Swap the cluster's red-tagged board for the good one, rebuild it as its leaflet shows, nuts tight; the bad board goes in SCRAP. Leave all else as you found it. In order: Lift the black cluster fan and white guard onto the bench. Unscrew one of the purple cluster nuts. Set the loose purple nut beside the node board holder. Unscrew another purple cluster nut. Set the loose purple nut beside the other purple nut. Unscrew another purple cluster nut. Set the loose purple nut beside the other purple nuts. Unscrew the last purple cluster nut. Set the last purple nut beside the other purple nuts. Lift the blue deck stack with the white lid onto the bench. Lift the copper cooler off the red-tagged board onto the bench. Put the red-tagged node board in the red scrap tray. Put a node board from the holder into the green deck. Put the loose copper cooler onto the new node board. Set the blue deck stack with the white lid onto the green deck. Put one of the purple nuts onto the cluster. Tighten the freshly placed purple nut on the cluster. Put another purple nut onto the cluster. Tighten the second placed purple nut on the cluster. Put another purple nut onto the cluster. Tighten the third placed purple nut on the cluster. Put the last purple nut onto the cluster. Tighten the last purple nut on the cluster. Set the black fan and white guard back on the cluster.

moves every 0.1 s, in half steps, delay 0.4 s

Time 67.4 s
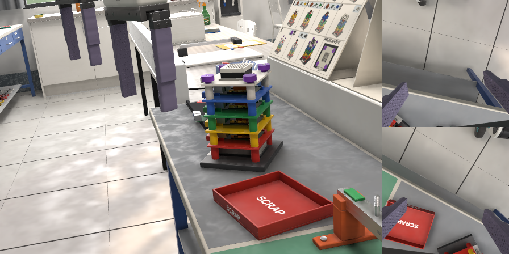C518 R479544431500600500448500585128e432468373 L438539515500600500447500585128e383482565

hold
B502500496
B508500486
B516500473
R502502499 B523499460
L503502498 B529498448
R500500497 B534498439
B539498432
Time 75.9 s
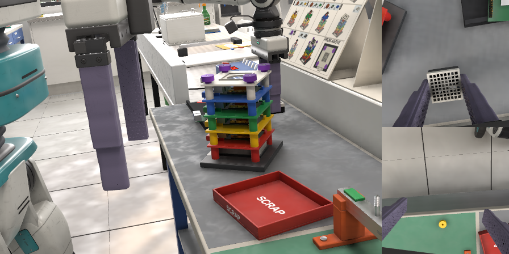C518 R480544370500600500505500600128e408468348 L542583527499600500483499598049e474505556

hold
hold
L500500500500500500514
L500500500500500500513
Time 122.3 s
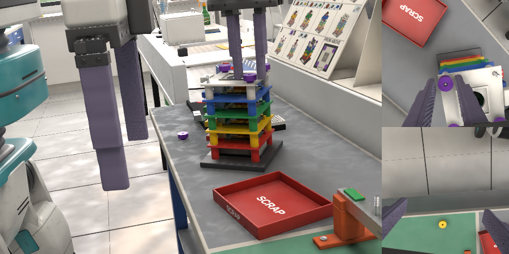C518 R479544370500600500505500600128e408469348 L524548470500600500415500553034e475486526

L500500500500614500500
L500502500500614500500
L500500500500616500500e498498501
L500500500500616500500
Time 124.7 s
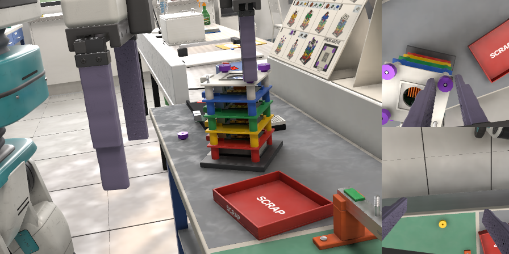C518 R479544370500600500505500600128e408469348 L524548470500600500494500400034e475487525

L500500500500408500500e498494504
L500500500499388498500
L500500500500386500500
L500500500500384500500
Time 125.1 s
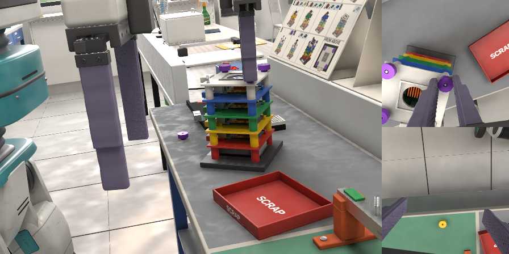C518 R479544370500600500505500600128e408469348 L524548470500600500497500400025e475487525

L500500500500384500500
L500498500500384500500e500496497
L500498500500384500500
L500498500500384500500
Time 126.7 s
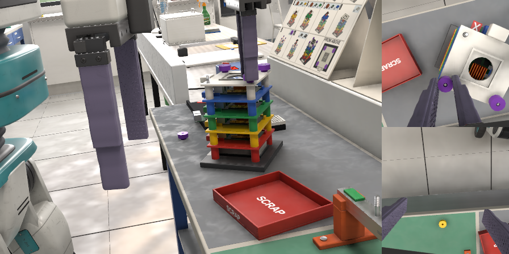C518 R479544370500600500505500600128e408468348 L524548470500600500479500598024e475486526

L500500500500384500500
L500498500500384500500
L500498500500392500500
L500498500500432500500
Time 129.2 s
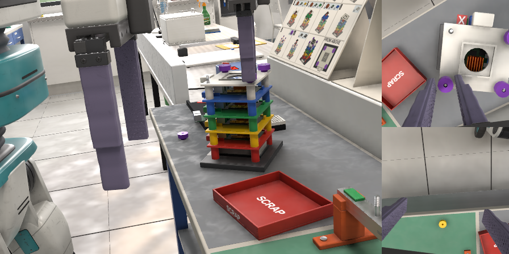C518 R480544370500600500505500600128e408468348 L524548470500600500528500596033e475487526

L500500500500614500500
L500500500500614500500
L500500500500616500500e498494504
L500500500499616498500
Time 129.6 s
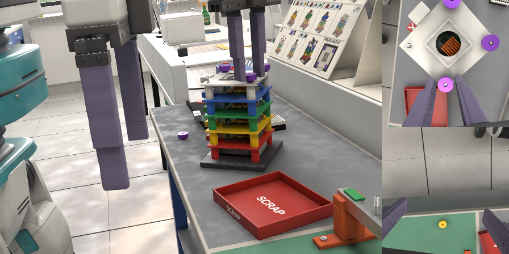C518 R479544370500600500505500600128e408468348 L524548470500600500592500540033e475487526

L500500500499616498500
L500502500500614500500
L500500500500614500500
L502500499500608500500e499496498
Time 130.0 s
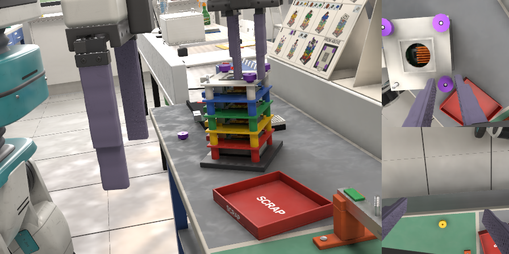C518 R480544370500600500505500600128e408468348 L524548470500600500590501456033e475487526

L502500499500568500500
hold
hold
L498500501500500500500
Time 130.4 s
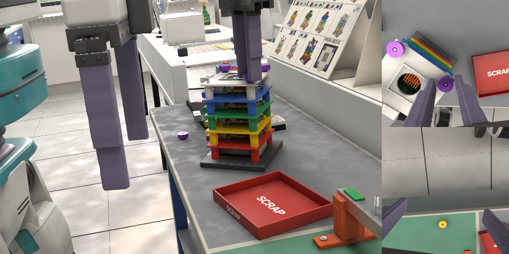C518 R480544370500600500505500600128e408468348 L524548470500600500524500403033e475488526

hold
hold
L500500500500500500488
hold
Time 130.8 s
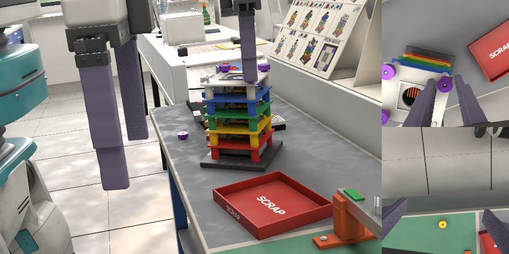C518 R479544370500600500505500600128e408468348 L524548469500600500494500400033e475487526

hold
hold
L502500499500492500500
L502500499500452500500
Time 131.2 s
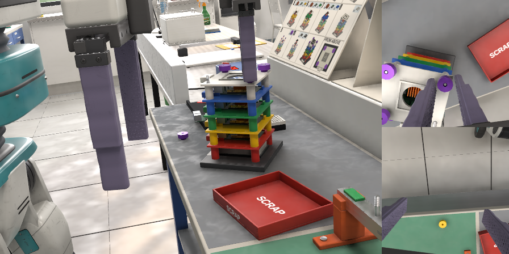C518 R479544370500600500505500600128e408468348 L524548470500600500494500400031e475487526

L502500499500408500500
L500500500500388500500
L500500500500384500500e502494499
L500500500500384500500
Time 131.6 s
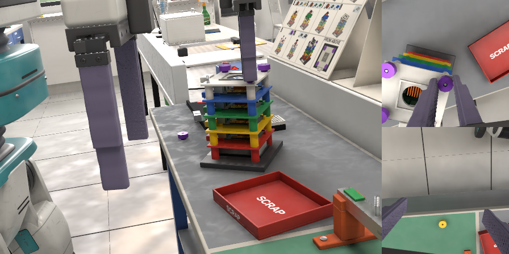C518 R479544370500600500505500600128e408468348 L524548470500600500501500400025e475487526

L500500500502384499500
L500500500500384500500
L500500500500384500500
L500500500500384500500e500494497
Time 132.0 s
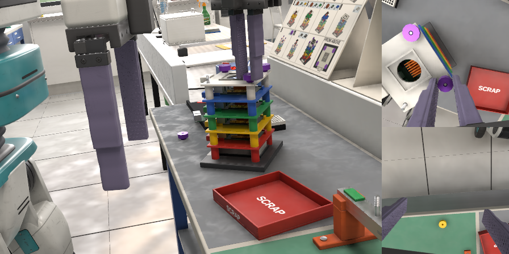C518 R479544370500600500505500600128e408468348 L524548470500600500575500433025e475487526

L500500500500384500500
L500500500500384500500
L500500500500384500500
L500500500500384500500e500496497
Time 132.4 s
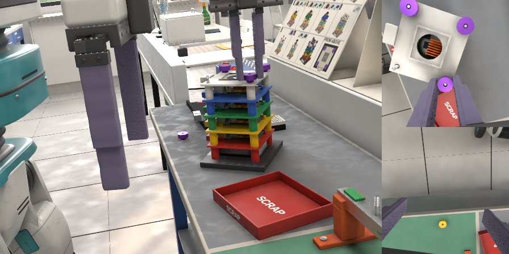C518 R480544370500600500505500600128e408468348 L524548470500600500599500515025e475488526

L500500500500384500500
L500500500500384500500
L500500500500384500500
L500500500500386500500e498496501
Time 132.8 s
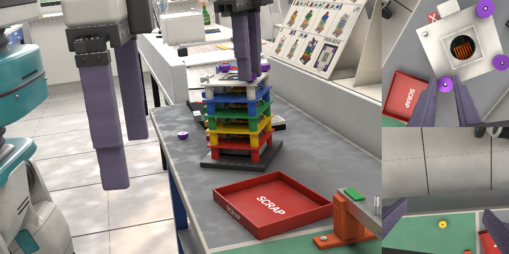C518 R479544370500600500505500600128e408468348 L524548470500600500552500585025e475487526

L500500500500386500500
L499500498500384500500
L499500498500384500500
L499500498500384500500e498496504
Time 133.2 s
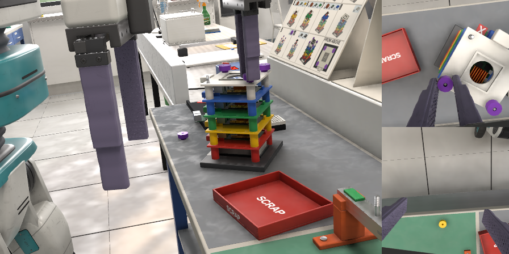C518 R479544370500600500505500600128e408468348 L524548470500600500468500595025e475487526

L499500498500384500500
L500500500499384498500
L500500500499392498500
L502500499500432500500
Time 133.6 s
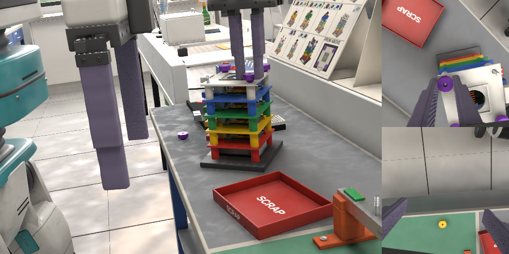C518 R480544370500600500505500600128e408469348 L524548470500600500407500537025e475487526

L502500499500476500500
hold
hold
L502500499500502500514
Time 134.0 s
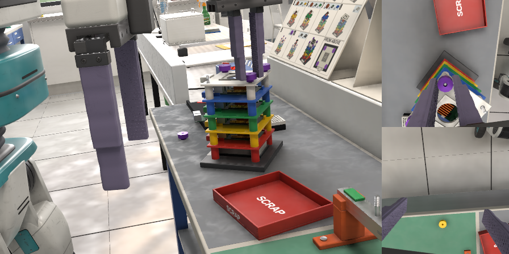C518 R479544370500600500505500600128e408468348 L524548470500600500409500458025e475487526

L502500499500512500508
L502500499499552498500e500494507
L502500499497594500500
L498500501500612500500
L498500501500614500500
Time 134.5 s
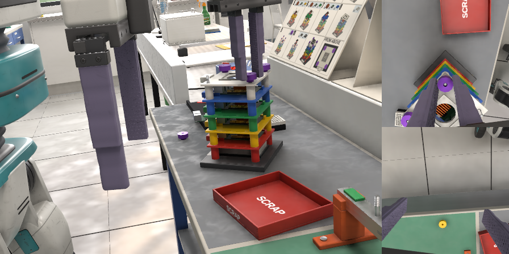C518 R479544370500600500505500600128e408468348 L524548470500600500411500455025e475487525

L500500500500616500500e500496497
L500500500500616500500
L500500500500616500500
L500500500500614500500
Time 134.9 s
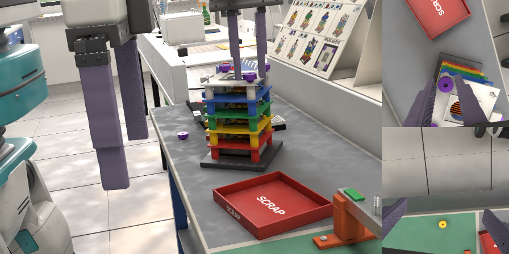C518 R480544370500600500505500600128e408468348 L524548469500600500401500512033e475487526

L501502502502614499500
L500500500502616499500e498496501
L500500500500616500500
L500500500500614500500
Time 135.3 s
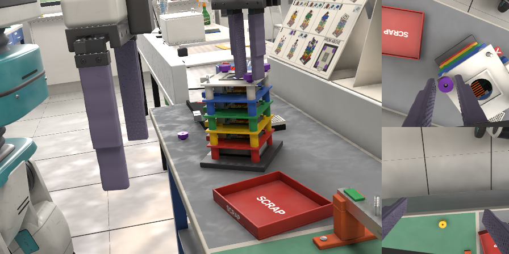C518 R479544370500600500505500600128e408468348 L524548469500600499445501584033e475487526

L498502501501614502500
L500500500500616500500e498496501
L502500499500616500500
L500498500502616499500
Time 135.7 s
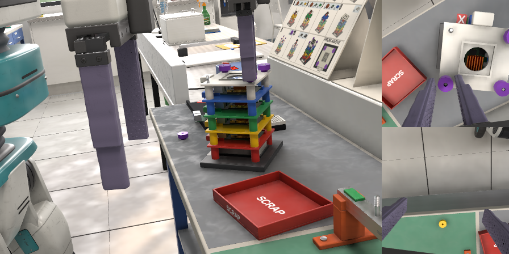C518 R480544370500600500505500600128e408468348 L524548470500600500529500596033e475487526

L500500500500616500500
L500500500500614500500e500500503
L500500500500614500500
L500500500499616498500
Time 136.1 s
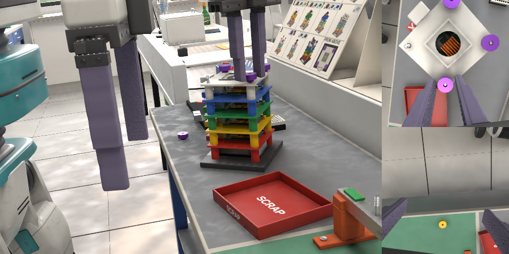C518 R479544370500600500505500600128e408468348 L524548470500600500592500540033e475487526

L500502500500616500500e500496500
L500500500500614500500
L502498499500614500500
L500500500500608500500
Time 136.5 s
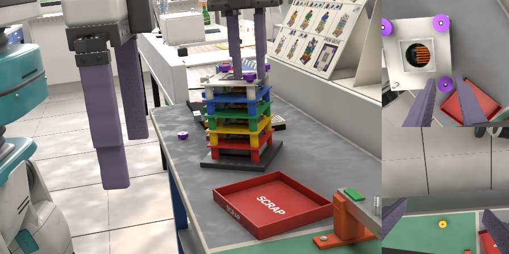C518 R480544370500600500505500600128e408468348 L524548470500600500590500456033e475487525

L500502500500568500500
hold
hold
hold
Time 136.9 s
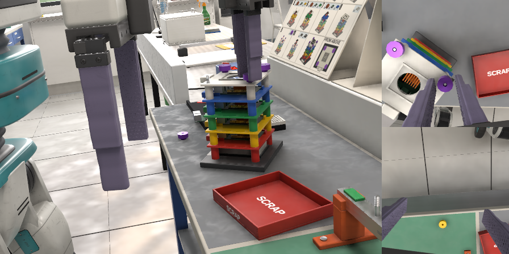C518 R479544369500600500505500600128e408469348 L524548470500600500524500403033e475487526

L500500500500500500488
hold
hold
hold
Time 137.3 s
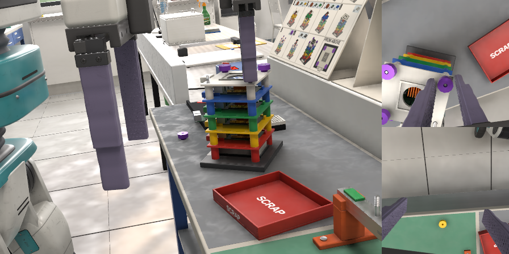C518 R479544370500600500505500600128e408469348 L524548470500600500494500400033e475488526

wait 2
L500500500500474500500
L500500500500428500500e498492504
L500500500500396500500
L500500500500386500500
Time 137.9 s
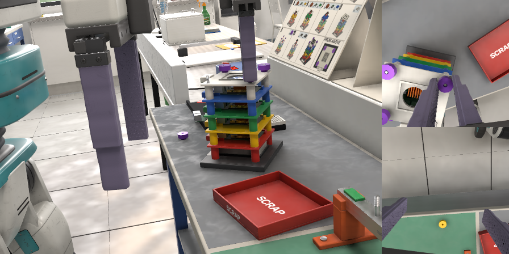C518 R479544370500600500505500600128e408469348 L524548470500600500494500400025e475488526

L500500500500384500500
L500500500500384500500
L500500500500384500500e500496500
L500500500500384500500
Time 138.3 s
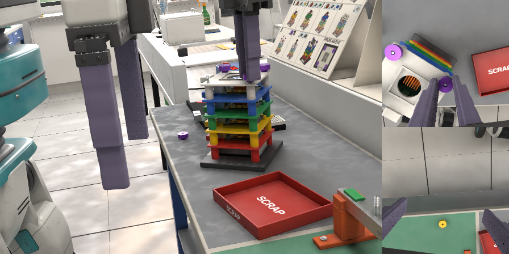C518 R480544370500600500505500600128e408468348 L524548470500600500539500408024e475487526

L500500500500384500500
L500498500500384500500
L500498500500384500500e500494500
L500498500500384500500
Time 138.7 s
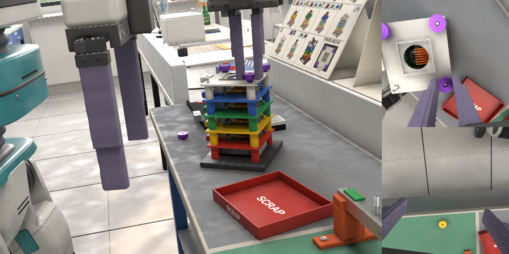C518 R479544370500600500505500600128e408468348 L524548470500600500596500471024e475487526

L500498500500384500500
L500498500500384500500
L500498500500384500500e500496500
L500498500500386500500
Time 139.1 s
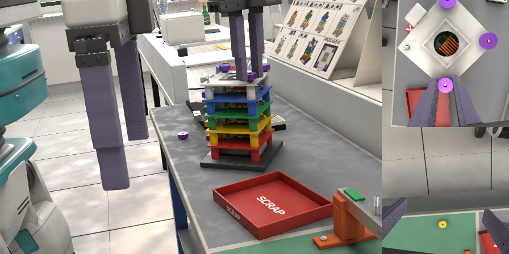C518 R480544370500600500505500600128e408468348 L524548470500600500583500555024e475487526

L500498500500386500500
L500498500500384500500
L500498500500384500500e500492497
L500498500500384500500
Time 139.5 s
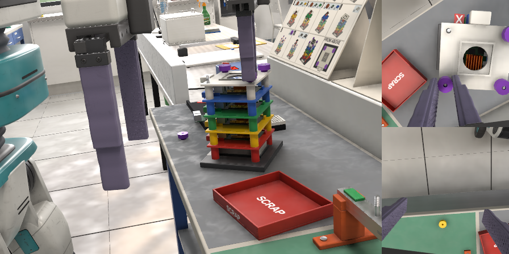C518 R480544370500600500505500600128e408468348 L524548470500600500511500599024e475487526

L500498500500384500500
L500498500500384500500
L500498500500384500500
L500498500500384500500e500496500
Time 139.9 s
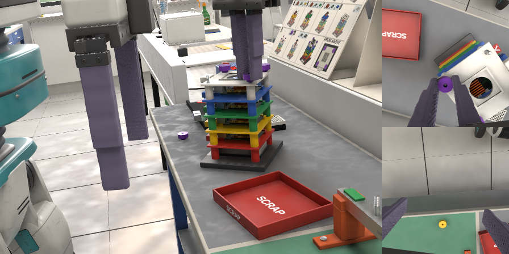C518 R479544370500600500505500600128e408468348 L524548470500600500431500573024e475487526

L500498500500410500500
L500498500500456500500
hold
hold
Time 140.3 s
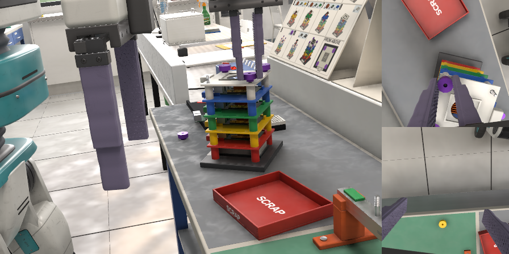C518 R480544370500600500505500600128e408468348 L524548470500600500400500494024e475487526

hold
hold
hold
hold
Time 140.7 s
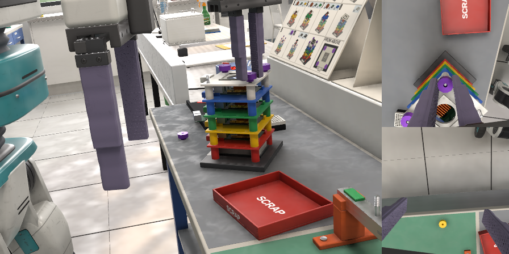C518 R480544370500600500505500600128e408468348 L524548470500600500411500454024e475487526

hold
L500496500500502500509
L500496500500512500500
L500496500500552500500
L500498500500592500500
L497502500500610500500e502498499
L499502498500616500500
L500500500500616500500
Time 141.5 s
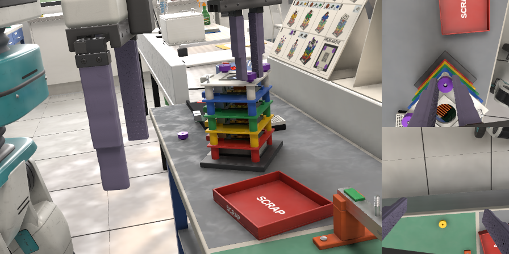C518 R480544370500600500505500600128e408468348 L524548470500600500409500458025e475487526

L498502501500616500500
L500502500500616500500e500496500
L500500500500614500500
L500498500500614500500
